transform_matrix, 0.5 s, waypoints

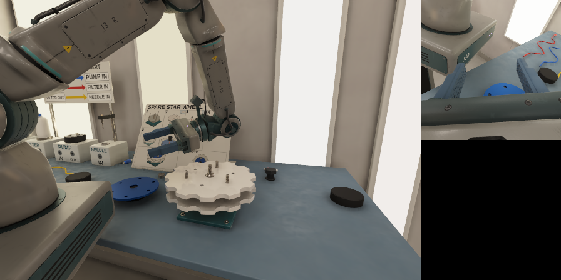R 270 -197 1042, -29 94 -19, 89 33 32, 72. Base. Camera -269 -328 1172, 97 -5 -23, -6 -100 -2
matrix: -0.359 0.889 -0.285 0.270 0.075 0.332 0.940 -0.197 0.930 0.316 -0.186 1.042; gripper: 0.072
base: 0.000 0.000 0.000

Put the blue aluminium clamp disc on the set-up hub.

matrix: -0.076 0.585 -0.808 0.275 0.291 0.788 0.543 -0.128 0.954 -0.194 -0.230 1.017
